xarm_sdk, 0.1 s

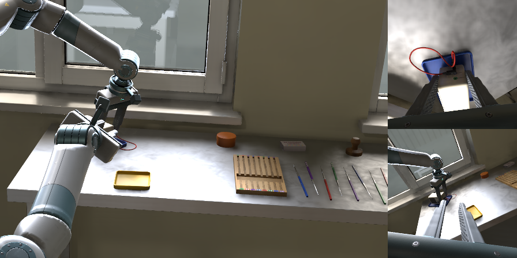R 533 319 233, 9 96 -25, 83 -21 -51, 28. L 467 759 50, -26 22 -94, -65 -76 0, 60. Camera 746 -1119 786, 0 94 -35, 100 2 6
right.set_servo_cartesian([533.3, 318.8, 232.8, -116.0, -55.2, 16.6])
right.set_gripper_position(188)
left.set_servo_cartesian([467.0, 759.5, 49.6, 179.8, 20.1, -40.5])
left.set_gripper_position(396)

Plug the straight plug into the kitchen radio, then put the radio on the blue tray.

right.set_servo_cartesian([533.4, 319.1, 232.8, -116.0, -55.2, 16.6])
left.set_servo_cartesian([466.5, 759.9, 49.0, 179.7, 20.1, -40.5])
left.set_gripper_position(628)
